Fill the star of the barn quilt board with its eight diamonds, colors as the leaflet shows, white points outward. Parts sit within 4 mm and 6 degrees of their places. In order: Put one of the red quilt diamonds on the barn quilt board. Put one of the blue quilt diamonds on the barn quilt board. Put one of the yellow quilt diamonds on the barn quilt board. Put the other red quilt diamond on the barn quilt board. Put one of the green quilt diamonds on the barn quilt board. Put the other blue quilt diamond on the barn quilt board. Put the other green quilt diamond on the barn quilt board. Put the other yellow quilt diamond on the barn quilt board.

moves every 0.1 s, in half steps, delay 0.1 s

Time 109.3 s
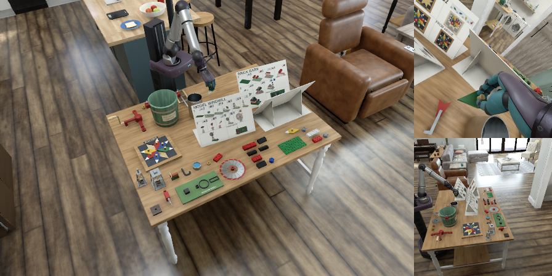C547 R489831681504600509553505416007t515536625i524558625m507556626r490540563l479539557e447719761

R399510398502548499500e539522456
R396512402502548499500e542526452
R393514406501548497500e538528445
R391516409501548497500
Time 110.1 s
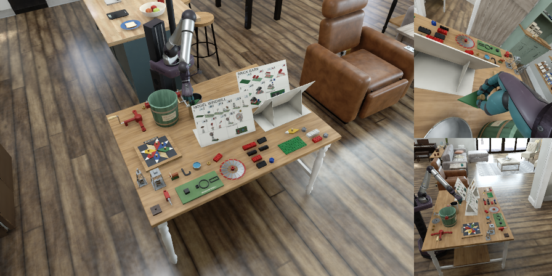C547 R455836649511599507500507400007t515536625i524558625m507556626r490540563l479539557e458728742

R390530424501548497500
R389532426501548497500
R390536428501548497500
R390540428501548497500
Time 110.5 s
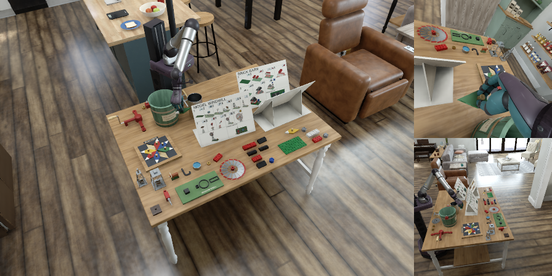C547 R436841635515599504472508404007t515536625i524558625m507556626r490540563l479539557e463737729

R393544429499550498500e515586412
R394546431499550498500e512596414
R399548432499550498500e506602415
R401550431499548498500e498608417
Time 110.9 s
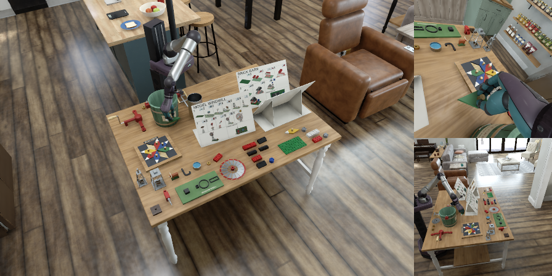C547 R419848623517599500446509416007t515536625i524558625m507556626r490540563l479539557e465750714

R402554430500548500500
R404556429500548500500
R409556429500548500500
R413558429497548499500
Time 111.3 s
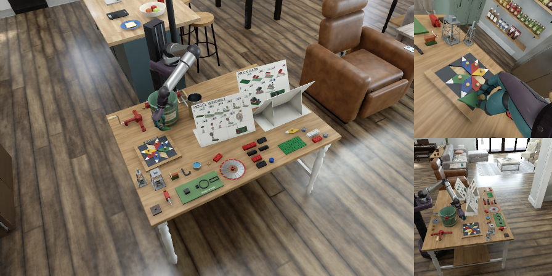C547 R403858610517598496425510434007t515536625i524558625m507556626r490540563l479539557e463769700

R416560430497548499500
R420562432498546501500
R432560442500540500500e433610452
R445554453498532501500
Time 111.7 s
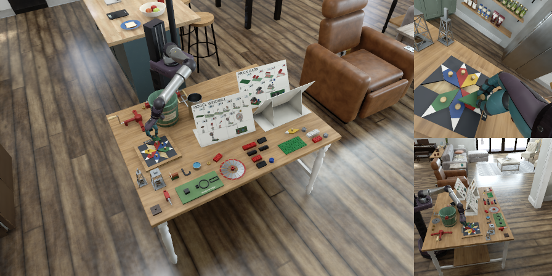C547 R389868598515598491410510457007t515536625i524558625m507556626r490540563l479539557e454788689

R466536471498522501500
hold
hold
hold
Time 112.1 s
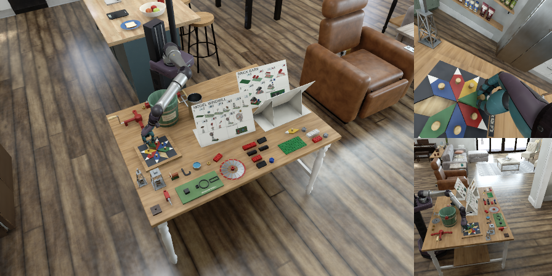C547 R383874593514599489406509468007t515536625i524558625m507556626r490540563l479539557e446800684

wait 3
R502498504
R503498505
hold
hold
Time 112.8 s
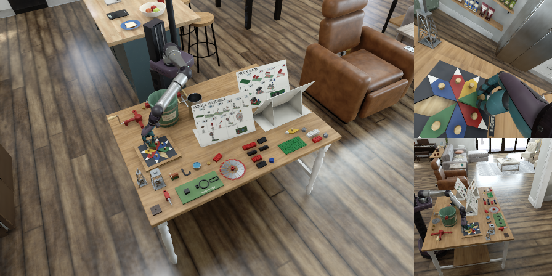C547 R383874593513598489406509468007t515536625i524558625m507556626r490540563l479539557e446800684

hold
R496506500499502498500
R492516498
R492516498500504500500
R497508499500502500500
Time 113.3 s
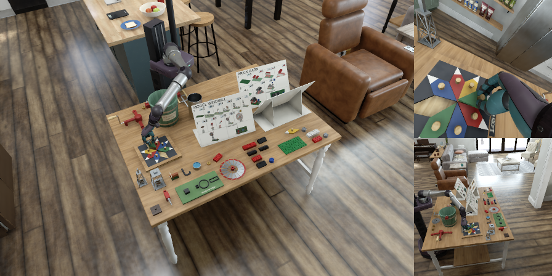C547 R383875593514598489405510469007t515536625i524558625m507556626r490540563l479539557e446801684

hold
hold
R497500504497492499500
R497502506495486498500
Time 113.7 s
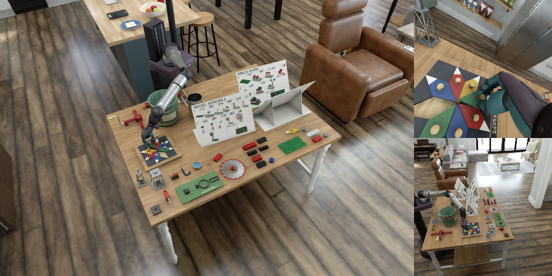C547 R382876592514598489405510469007t515536625i524558625m507556626r490540563l479539557e445802683

R497508506494486497500
R497512506
R493512508500496500500
R491508509503500505500
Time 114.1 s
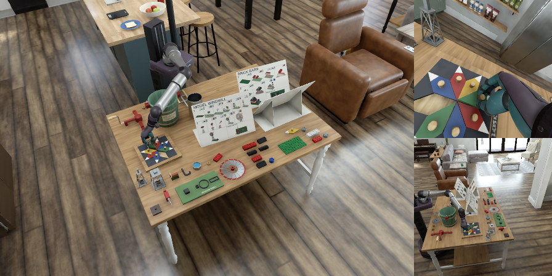C547 R382878593516598487408510463007t515536625i524558625m507556626r490540563l479539557e445800683

R497508506511500512500
R504512500518500520500
R507516496522500527500
R507516496521500525500
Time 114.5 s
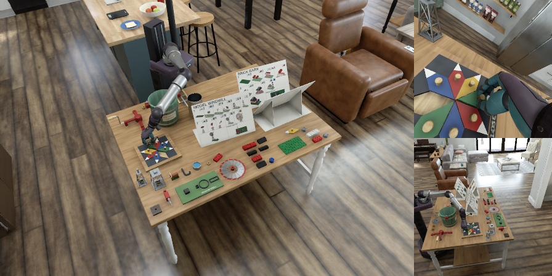C547 R381880593509599494407506463006t515536624i524558625m507556626r490540563l479539557e445803683

R504512500512500518500
hold
R501502502502500504500
R499502503
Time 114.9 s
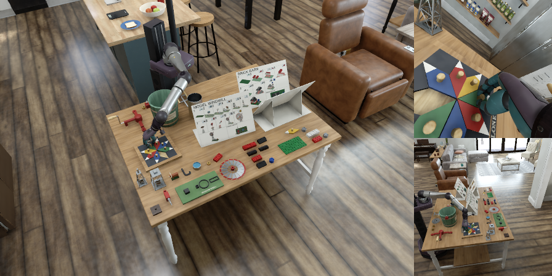C547 R382882593499600501407499463006t515536624i524558625m507556625r490540563l479539557e444810684

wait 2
Rt500502500i500499500m500499500
R499500503t499500500i500499500m500499500
Rt500498500i500502500m500502500
R499498503t500495500i500505500m500504500
R499488503t500489500i500511500m500513500r500500501l500500501
R499474503t499486500m500513500r500500502
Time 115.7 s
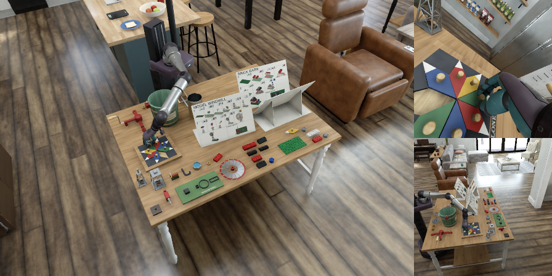C547 R382882593498600502407499463008t516535624i524559625m507557626r490540563l479539557e444810684

R498448505500498500500t499491500i500506500m500509500l500500502
R495426512500496500500t500497500e521458505
R488404527499488498500t500501500r500500501
R478394544499480498500
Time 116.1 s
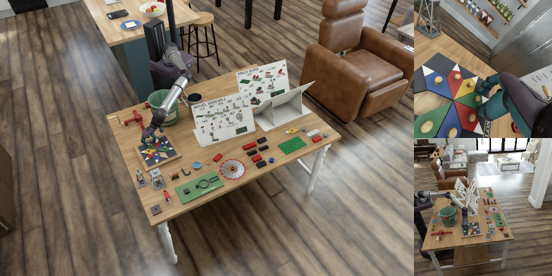C547 R381877593498600502407499463032t515523624i524569626m507570626r490540565l478539559e446806684

R470390562499474498500
R465396574499468498500e534384529
R459404584500464500500e521374534
R458410589500462500500
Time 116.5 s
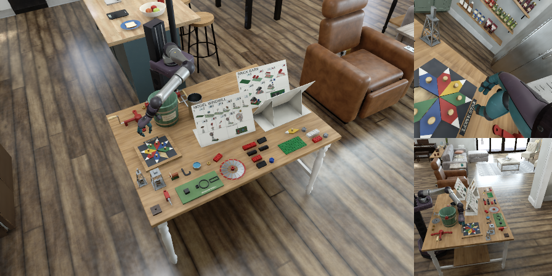C547 R377858602499600501413500450031t515524624i524569626m507570626r490540566l478539559e452789687

R457416592500462500500
R458422589499462498500
R460434581500466500500
R465444569500470500500
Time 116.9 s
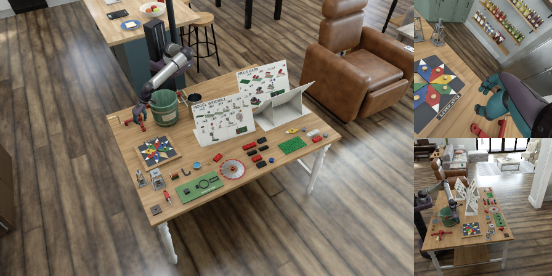C547 R370843616500600500426500433031t515524624i524569626m507570626r490540566l478539559e450764694

R474458553500476500500
R481468540500482500500
R488482525
R494490515
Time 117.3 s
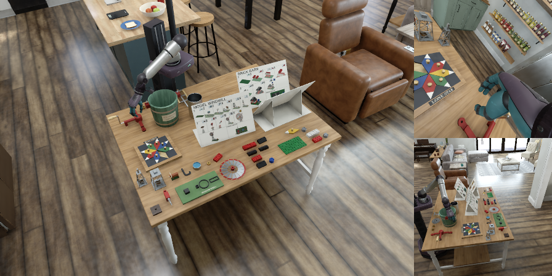C547 R365835626500600500437500422031t515524624i524569626m507570626r490540566l478539559e442748701

R498496505
hold
hold
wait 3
R497500504
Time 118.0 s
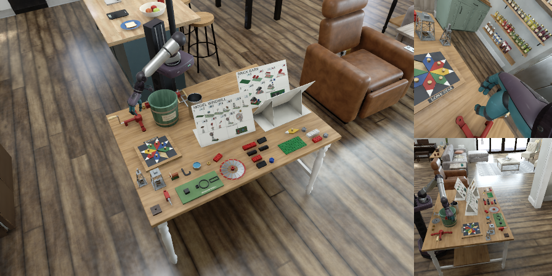C547 R364834627500600500438500421031t515524624i524569626m507570626r490540566l478539559e441746702

hold
hold
R499498503
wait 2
B499499501
B495498502
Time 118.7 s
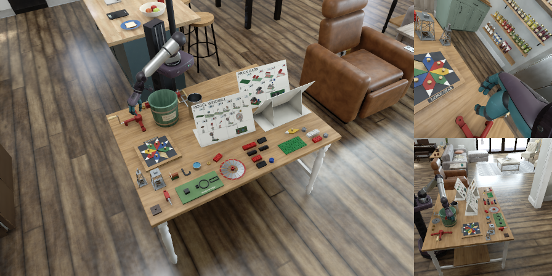C547 R364834627500600500438500421031t515524624i524569626m507570626r490540566l478539559e441746702

B490496505
B484494508
B478491511
B473489514
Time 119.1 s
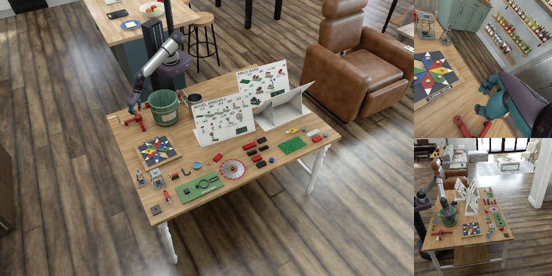C547 R362834629500600500440500420031t515524624i524569626m507570626r490540566l478539559e438746704

B468487517
B464485519
B459483521
B455481524
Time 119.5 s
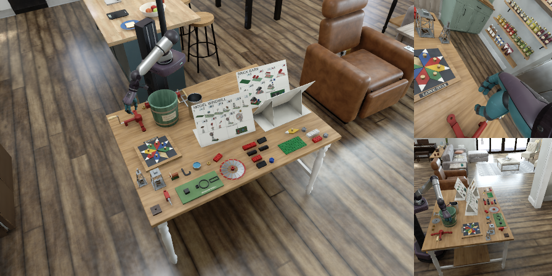C547 R355834632500600500444500417031t515524624i524569626m507570626r490540566l478539559e428746711

B451479526
B448477528
B444476529
B441475531
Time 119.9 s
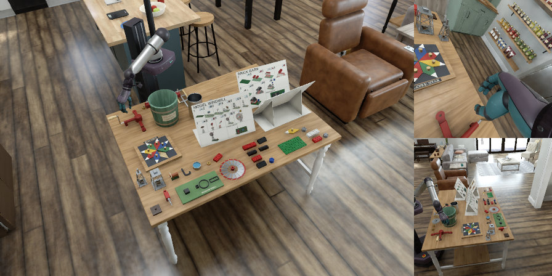C547 R345834635500600500451500413031t515524624i524569626m507570626r490540566l478539559e411746719

B438474533
B436472534
B434471535
B432471536
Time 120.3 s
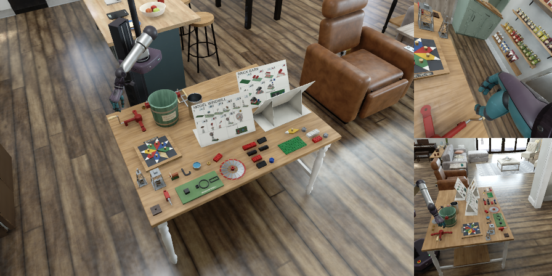C547 R331834639500600500459500409031t515524624i524569626m507570626r490540566l478539559e390746729

B431470536
B431470536
B431470537
B431470537
